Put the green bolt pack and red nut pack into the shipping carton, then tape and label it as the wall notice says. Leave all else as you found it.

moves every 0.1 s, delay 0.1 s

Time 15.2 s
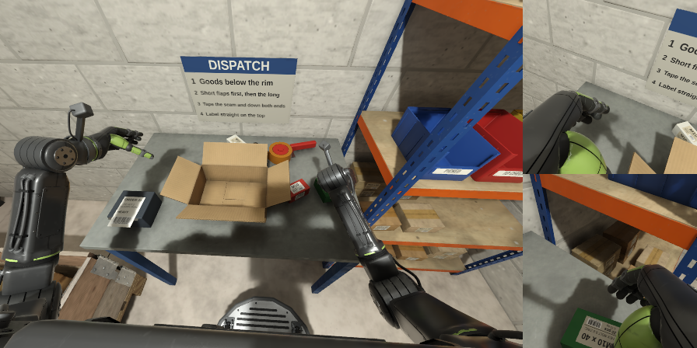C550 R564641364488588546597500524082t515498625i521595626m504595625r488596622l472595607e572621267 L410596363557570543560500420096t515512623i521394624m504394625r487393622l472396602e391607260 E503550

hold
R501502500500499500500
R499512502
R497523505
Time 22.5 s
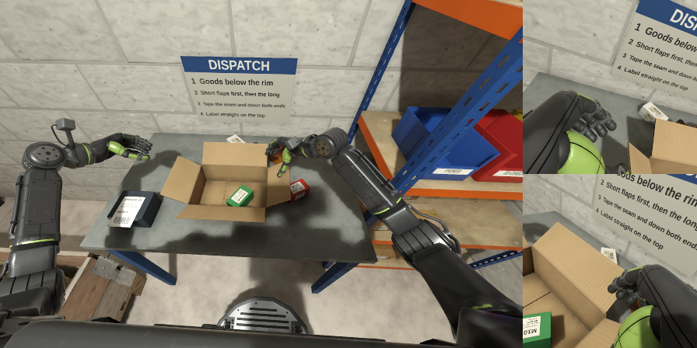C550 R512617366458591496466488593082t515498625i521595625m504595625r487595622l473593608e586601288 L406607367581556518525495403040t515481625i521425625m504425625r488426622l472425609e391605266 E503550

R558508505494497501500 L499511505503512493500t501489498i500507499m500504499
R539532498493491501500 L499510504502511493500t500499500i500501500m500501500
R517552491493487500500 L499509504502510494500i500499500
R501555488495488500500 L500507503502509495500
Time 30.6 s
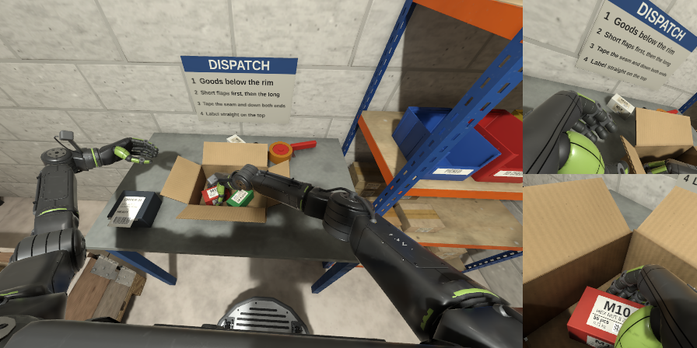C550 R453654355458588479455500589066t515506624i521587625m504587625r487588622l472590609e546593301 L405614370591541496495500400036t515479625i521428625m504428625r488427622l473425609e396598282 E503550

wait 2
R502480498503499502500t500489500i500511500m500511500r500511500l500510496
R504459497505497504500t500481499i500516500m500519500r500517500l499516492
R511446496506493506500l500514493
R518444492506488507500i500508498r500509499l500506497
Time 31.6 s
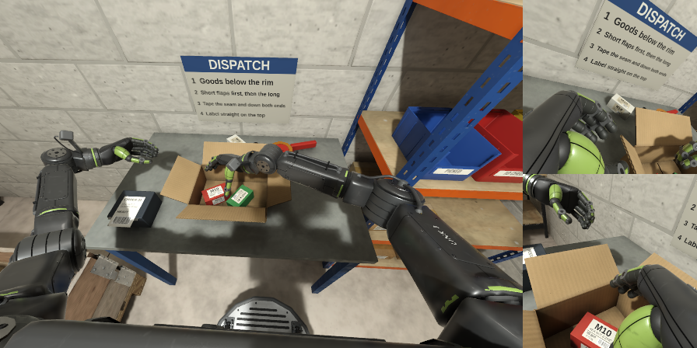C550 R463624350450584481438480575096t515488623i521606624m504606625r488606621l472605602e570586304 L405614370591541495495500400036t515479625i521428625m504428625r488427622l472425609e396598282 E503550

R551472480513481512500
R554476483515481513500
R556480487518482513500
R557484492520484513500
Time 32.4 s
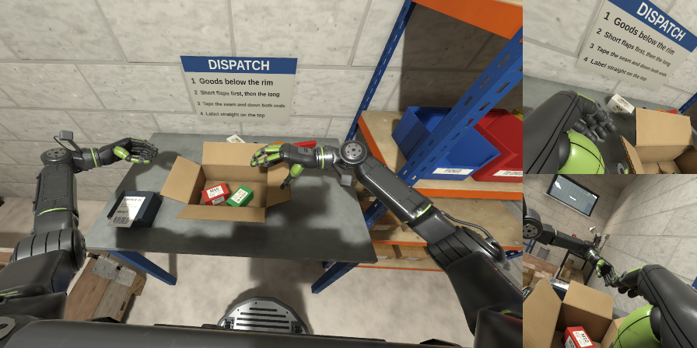C550 R504606340432573492427435521096t515487623i521606624m504606625r488607621l472605602e599597280 L405614370591541496495500400036t515479625i521428625m504428625r488427622l473425609e395598282 E503550

R522504491509498501500
R508502497503499500500
hold
R500499500
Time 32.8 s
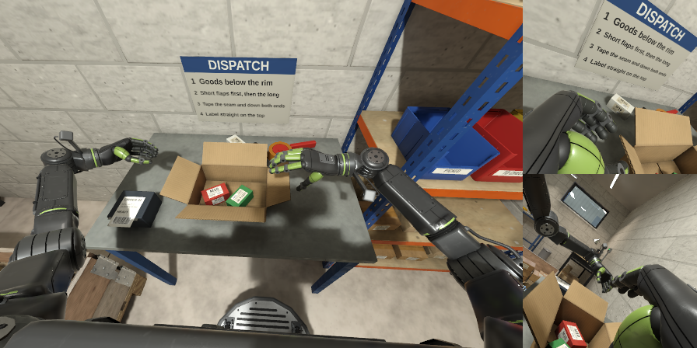C550 R516607337430571504429429503096t515487623i521606624m504606625r488607621l472605602e604598274 L405614370591541496495500400036t515479625i521428625m504428625r488427622l473425609e395598283 E503550

hold
hold
hold
R501500498
hold
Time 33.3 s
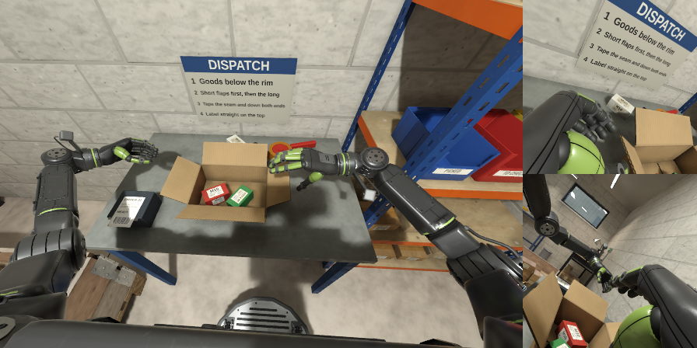C550 R516607337430571504429430503096t515487623i521606624m504606625r488607621l472605602e604598274 L405614370591541496495500400036t515479625i521428625m504428625r488427622l472425609e395598282 E503550

hold
hold
R501511500 L506514497
R501523502 L511530496
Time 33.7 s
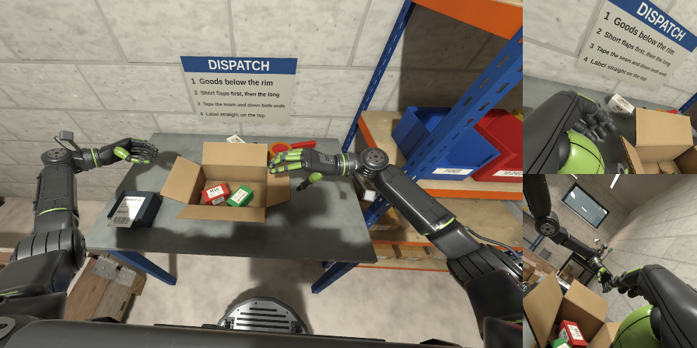C550 R516607337430571504429430503096t515487623i521606624m504606625r488607621l472605602e604598274 L405614370591541496495500400036t515479625i521428625m504428625r488427622l473425609e395598282 E503550

R500529502 L513538495
R498526502 L514534496
R489514501 L524518496500500501500
R479499501 L535499497500500502500
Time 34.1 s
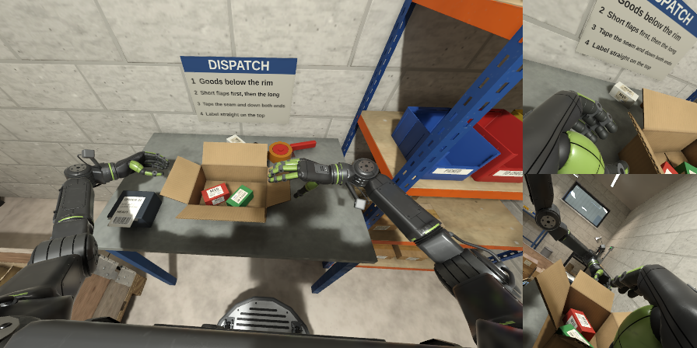C550 R515619339429571504429429503096t515487623i521606624m504606625r488607621l472605602e600603273 L411629369591540495495500400036t515479625i521428625m504428625r488427622l473425609e399602281 E503550

R477488500500500499500 L537481497500500506500
R478482500500500497500 L534471497500500509500
R477481500500500496500e496489517 L535472497501500511500
R475484500500500496500t500502501e494489518 L540479498501500512500
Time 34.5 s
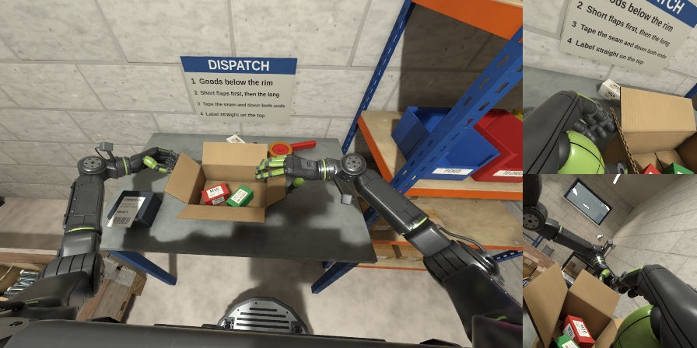C550 R505614339432573503427432503096t515486622i521606624m504606625r488607621l472605602e597603277 L426622368587550496496499400036t515479625i521428625m504428625r488427622l473425609e402610274 E503550

R474488500500500496500e490492517 L543490498501500513500
R473492500500500496500e487493518 L543500498501500513500
R471497500500500494500t500504501 L540512497501501515500
R471501501500500491500 L534518497501501515500
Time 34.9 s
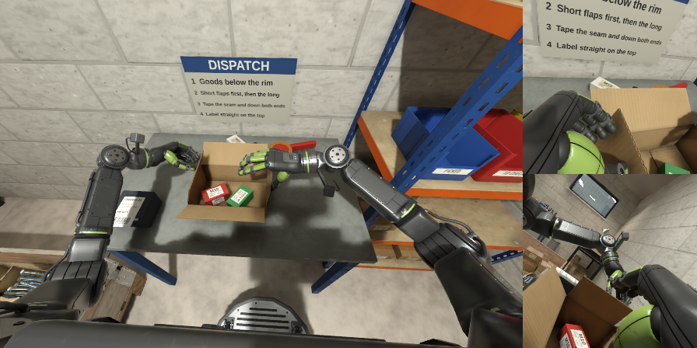C550 R494610340437578503422437504096t515485622i521606624m504606625r488607621l472605602e593598285 L443620367575566497496500400035t515479625i521429625m504428625r488427622l473425609e403612272 E503550

R468507501499500489500t501505502 L522516498500500510500i501498501
R466514501499500487500 L510510498500500504500i500499500
R468519500500500486500t501505502 L505507498500501502500
R473521500500500485500 L503506498500501502500m500499501
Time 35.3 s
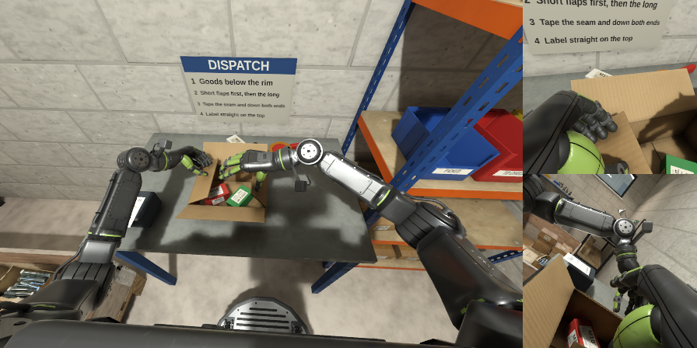C550 R480616340452588501412452504096t515486622i521606624m504606625r488607621l472605602e584594294 L450626367566575498496501400036t515479625i521427625m504428625r488427622l473425609e406614272 E503550

R479522500500501484500t500506502 L503506498499500502500
R483522499499501484500 L503508498499500501500
R487522499499500485500t500507502e476487514 L503509498499500501500
R490522499499500485500 L502509498499500501500
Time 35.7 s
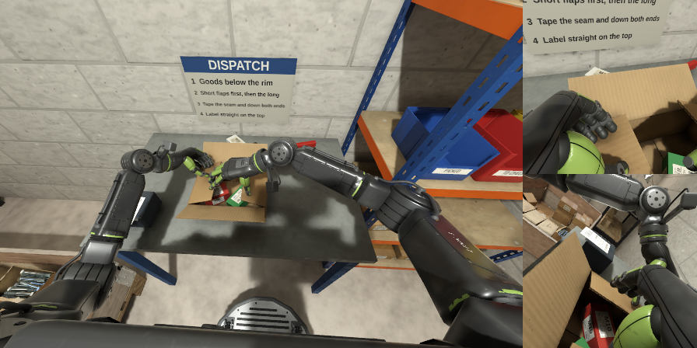C550 R472626341475597501403475505096t514486622i521606624m504606625r488607621l472605602e573588302 L451628367564577498496501400036t515479625i521427625m504428626r488428621l473425609e406614272 E503550

R492522499500500484500t501507502 L502508498499500502500r499499501
R493521499500500485500 L502505499
R496513499500500491500 L501485505
L501463512r499499501
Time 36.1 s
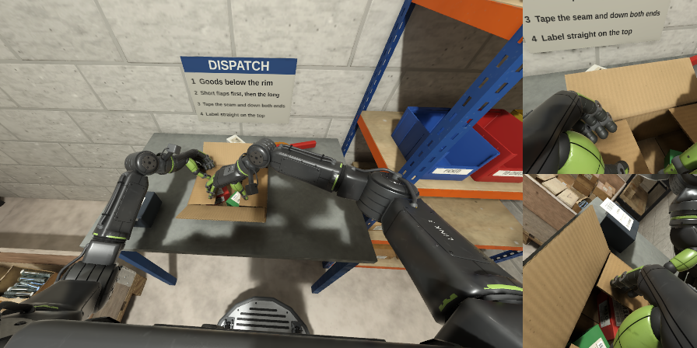C550 R470635341498600500400498505096t515489623i521606624m504606625r488607621l472605602e563583307 L452630367562579498496500400036t515479625i521427625m504428626r488427622l473425609e407615272 E503550

L501453520
R502501499m500501500 L503459525r500500499
Rt501504501m500501500 L505471534500500499500
Rt501503501 L507482541500500498500
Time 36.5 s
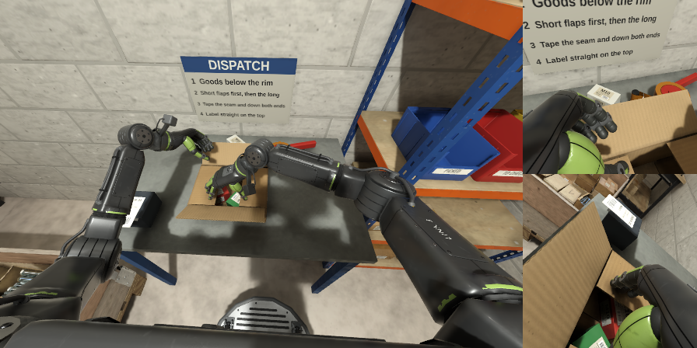C550 R470635341498600500400498505096t515490623i521606624m504606625r488607621l472605602e561583307 L453613377562578497496500400036t515479625i521427625m504428626r487427622l473425609e408608283 E503550

L509492544
Rt501502501 L509500542500500499500
L507515531
L504529516t500497500i500503500m500503500r500503500l500503500
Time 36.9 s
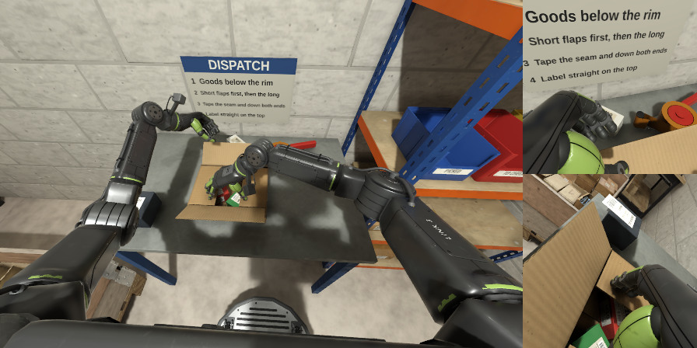C550 R470635341498600500400498505096t516489623i521606624m504606625r488607621l472605602e561583307 L456611395564577496495499400036t515479625i521427625m504428626r487427621l473425609e416597299 E503550

L501537499501499500500t500492498m500503499
Rt500501500 L500532487t500497500i500503500
L499508477t500492498i500504499m500503499
Rm499501501 L499484470t500501500i500501500m500500501
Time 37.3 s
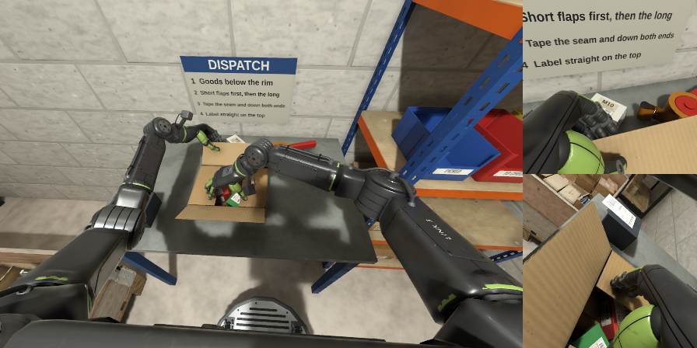C550 R470635341498600500400498505096t516489623i521606624m504606625r488607621l472605602e561583307 L457624394564577497495500400028t515474624i521430625m504431625r487430621l472428609e419600298 E503550

Rt500501500 L499476465t500503500
L499479462499500500500t500505501m500499500
Rt500501500m499501500 L500487460495501500500
L500495462491501500500
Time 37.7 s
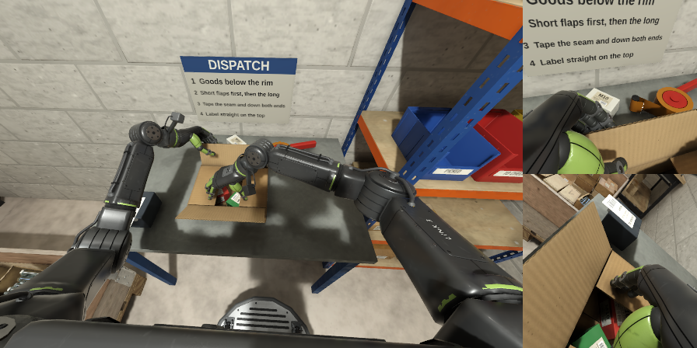C550 R470635341498600500400498505096t515488623i521606624m504606626r488607621l472605602e561583307 L456616379564577497496499400032t515475624i521428626m504430626r487430621l472428609e412607287 E503550

Rt500501500 L500506467487501500500i500503500r500501500
R503498498500500501500t500502500m500501499 L500514473485500500500m500502500
R510484495500500505500 L501516480489500501500i500499500r501503500
R517470491500500510500t500502501 L501516486i500499500r500504500
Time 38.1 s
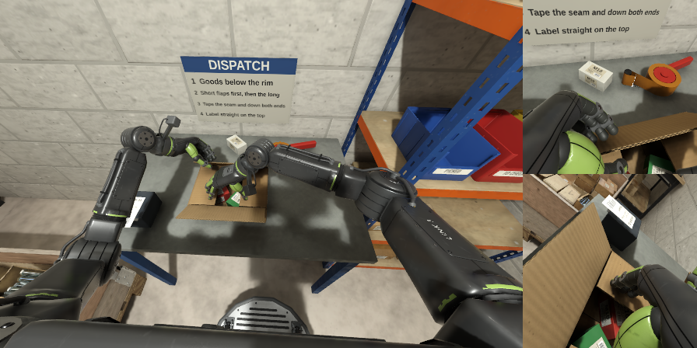C550 R470634340497600501400497505096t515489623i521606624m503608625r488607621l472605602e562583307 L455619367564575484496482402030t515476624i521431626m504431625r488428621l473428609e408608282 E503550

R521462488500500512500t500500501m501499500 L501515488
R521460487500500512500t500498500e535496492 L502516489r499504500
R520460488500500512500e532495492 L501517491r499505500
R518463490501500511500 L501517492
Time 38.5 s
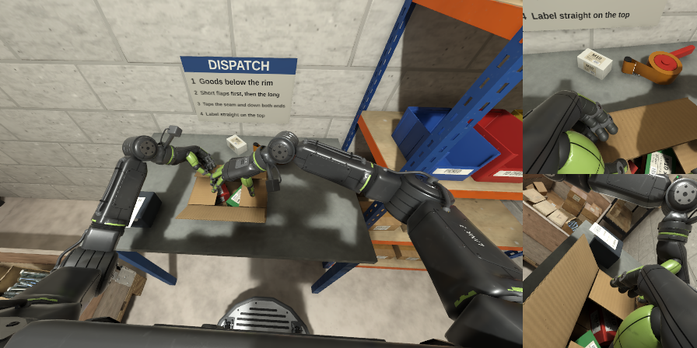C550 R477620336482598501402482505096t515489623i521606624m504607625r488607621l472605602e576582304 L455624363563576482496480402030t515476624i521431625m504431625r488428622l473428609e406610278 E503550

R511477493 L501511495r500505500
R504491497500500502500 L500503498
L497487502
L495472505r499500500
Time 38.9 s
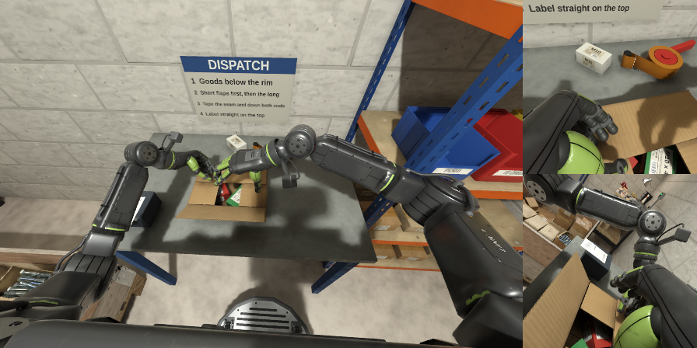C550 R481610334472596502404472505096t515488623i521606624m504607625r488607621l472605602e584581302 L455627361563575481496480402030t515476624i521430625m504431625r488433622l473428609e406612276 E503550

L493464506r499499500
L493462506r499498500
L493461505
L495464505500500499500r500498500
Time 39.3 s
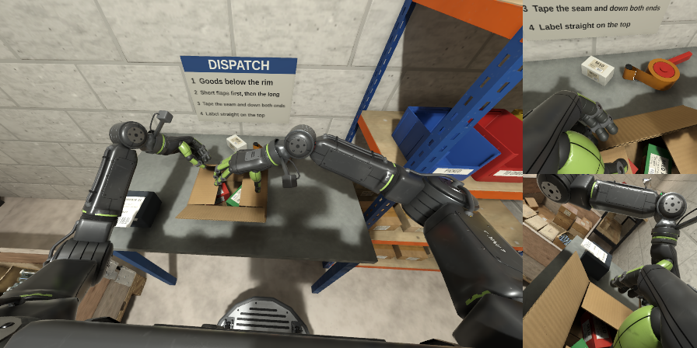C550 R481610334472596502404472505096t515488623i521606624m504607625r488607621l472605602e585581301 L452614363563575481496479402030t515476624i521430625m504431625r487432622l473428609e404607281 E503550

L497477503
hold
L501498499
hold
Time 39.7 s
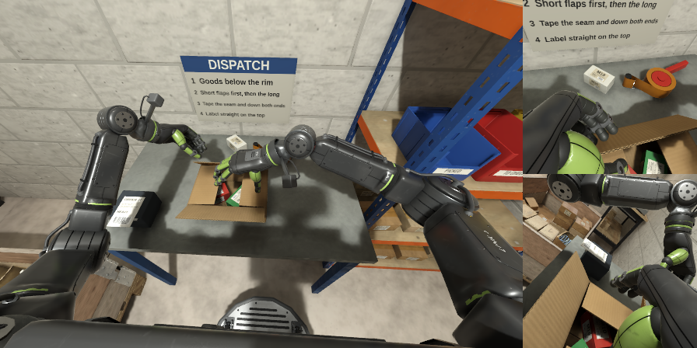C550 R481610334472596502404472505096t515488623i521606624m504607625r488607621l472605602e585581301 L450604365564575481496479402030t515476624i521430625m504431625r487430622l473428609e403602286 E503550

hold
hold
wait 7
R501483499
R501466499
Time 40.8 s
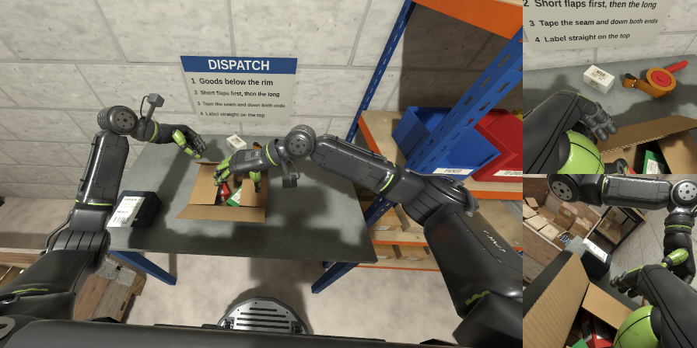C550 R481610334473596501404473505096t515488623i521606624m504607625r488607621l472605602e585581301 L450605365564575481496479402030t515476624i521430625m504431625r487430622l473428609e403602286 E503550

R501456499
R501454498
R500451498e497474509
R501450499e495472509
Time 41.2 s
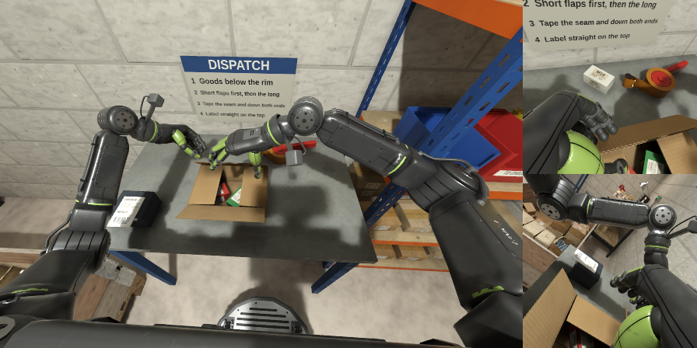C550 R481591334473596502404473505096t515488623i521606624m504607625r488607621l472605602e584573304 L450605365564575481496479402030t515476624i521430625m504431625r487430622l473428609e403602286 E503550

R501449499e494473508
R501450498e494471507
R501450498
R501449499
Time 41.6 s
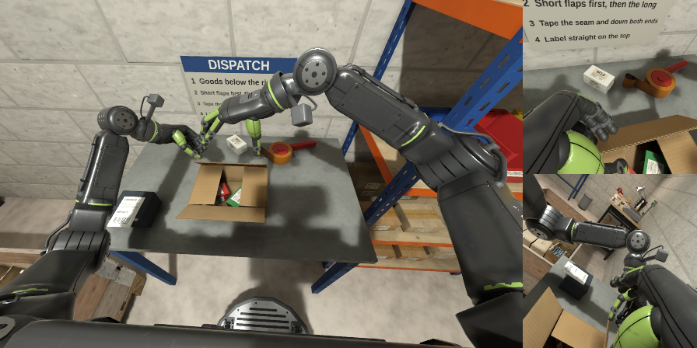C550 R481570334473596502404473505096t515488623i521606624m504607625r488607621l472605602e582560308 L450605365564575481496479402030t515476624i521430625m504431625r487430622l473428609e403602285 E503550

R501450499
R501453499500500501500
R501470498
hold
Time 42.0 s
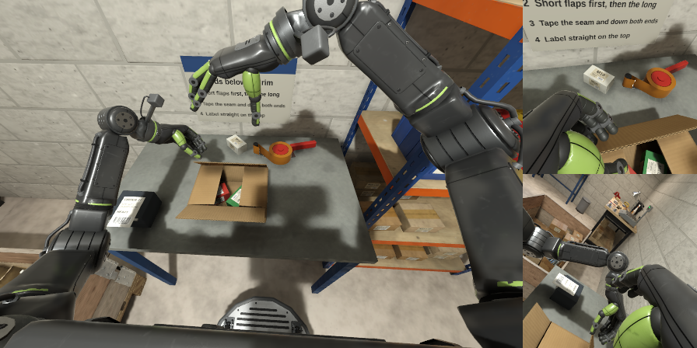C550 R481550334472596502404472505096t515488623i521606624m504607625r488607621l472605602e578548310 L450605365564575481496479402030t515476624i521430625m504431625r487430622l473428609e403602285 E503550

R502499499
hold
hold
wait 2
B501500503
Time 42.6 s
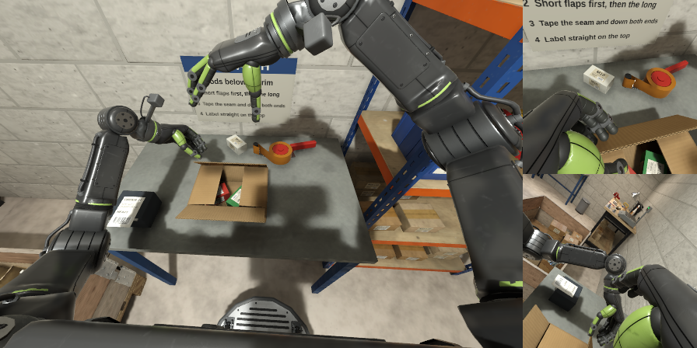C550 R481549334472596502404472505096t515488623i521606624m504607625r488607621l472605602e578547310 L450605365564575481496479402030t515476624i521430625m504431625r487430622l473428609e403602285 E503550

B506499514
B513497529
B519495545
B524494557
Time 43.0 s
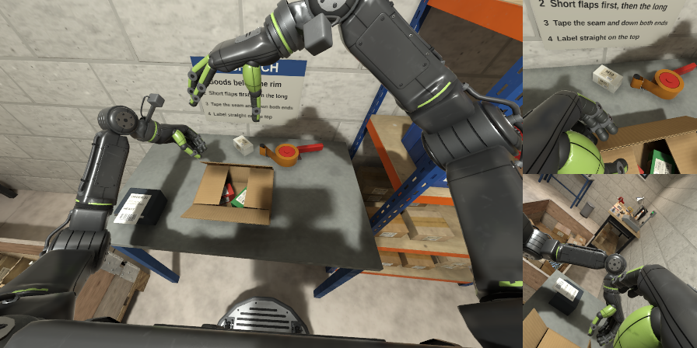C549 R481549335472596502404472505096t515488623i521606624m504607625r488607621l472605602e579547309 L450604366564575481496479402030t515476624i521430625m504431625r487430622l473428609e404602288 E503550

B528494566
B530494570
B530494569
B527494564
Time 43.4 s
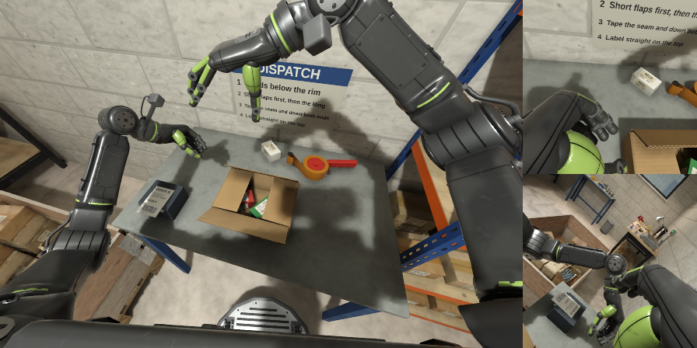C550 R481549334472596501404472505096t515488623i521606624m504607625r488607621l472605602e579547306 L450605365564575481496479402030t515476624i521430625m504431625r487430622l473428609e404602286 E503550

B523495556
B518496544
B512497529
B505499513
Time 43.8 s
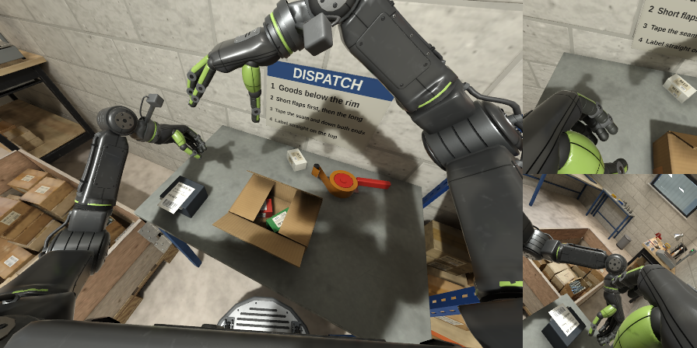C550 R481549334472596501404472505096t515488623i521606624m504607625r488607621l472605602e579547307 L450605364564575481496479402030t515476624i521430625m504431625r487430622l473428609e404602285 E503550

hold
hold
hold
hold
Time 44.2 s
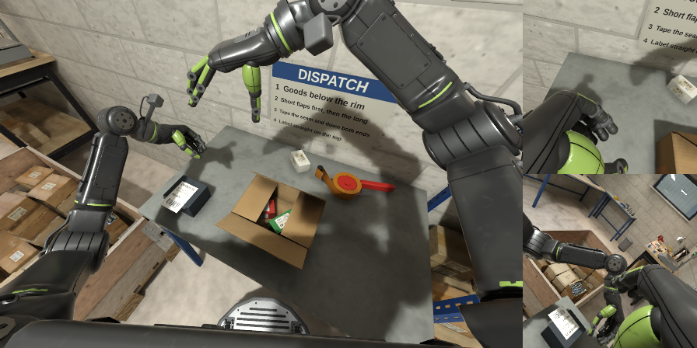C550 R481549334472596502404472505096t515488623i521606624m504607625r488607621l472605602e578547310 L450604365564575481496479402030t515476624i521430625m504431625r487430622l473428609e403602285 E503550

hold
hold
hold
R501498497
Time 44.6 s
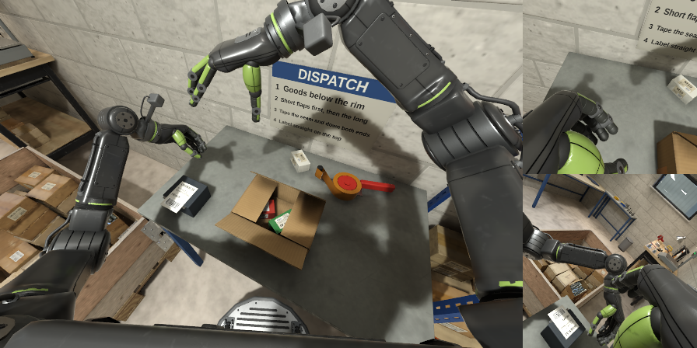C550 R481549334472596501404472505096t515488623i521606624m504607625r488607621l472605602e578547310 L450605365564575481496479402030t515476624i521430625m504431625r487430622l473428609e403602285 E503550

hold
hold
hold
hold
hold
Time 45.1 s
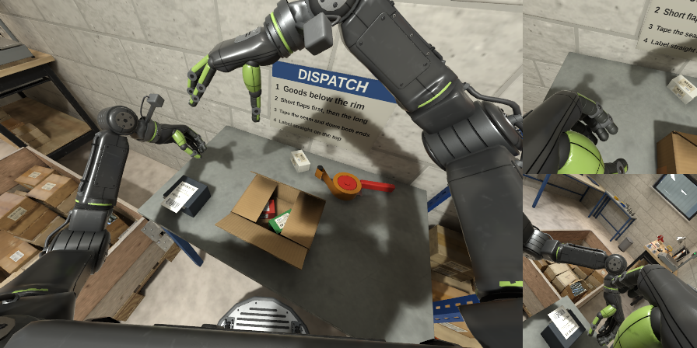C550 R481549334472596502404472505096t515488623i521606624m504607625r488607621l472605602e578547310 L450605365564575481496479402030t515476624i521430625m504431625r487430622l473428609e403602286 E503550

hold
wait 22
R509504512500506507500t500514501i500493501m500491500r500491500l500494504
R518510526500512515500t500517501i500488501m500487500r500487500l500491505
R526514534499515520500t500515501i500486501m500487501r500488500
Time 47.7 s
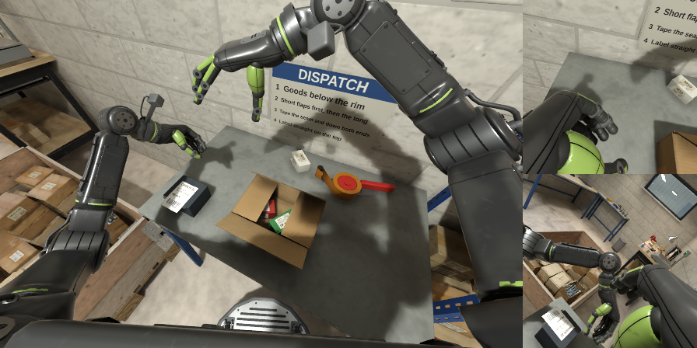C550 R483550338466594503407466511090t515496624i521601625m504601625r488601622l472601604e580549309 L451605365564575481496479402030t515476624i521430625m504431625r487430622l473428609e404602286 E503550

R530516536498516523500t500513500i500488500m500488500r500488500l500493503
R534519536497516524500t500507500i500488500m500488500r500488500l500490503
R538521534495516524500t500506500i500490500m500489500r500489500l500491502
R542524531494515523500t500503500i500496500m500495500r500495500l500492501e520543472
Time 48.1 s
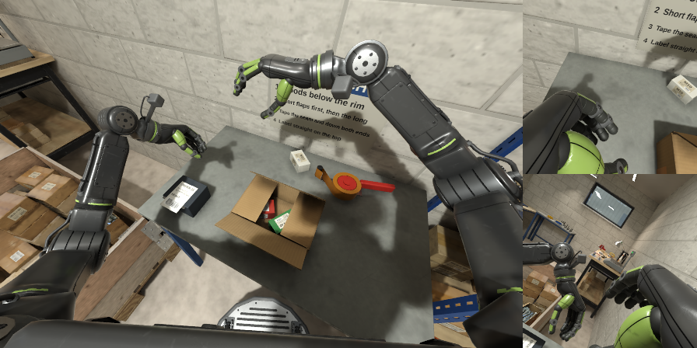C550 R493556352441580510425441530061t515510624i521586626m504587625r488587621l472592608e592568301 L450605365564575481496479402030t515476624i521430625m504431625r487430622l473428609e403602285 E503550

R546527530493514522500t500503500m499500500r500497500l500495500
R550530526492512521500t501512499i500495499m500498499
R551533522492511519500t500503500i500498500m500498500
R552535518491510516500t500498500
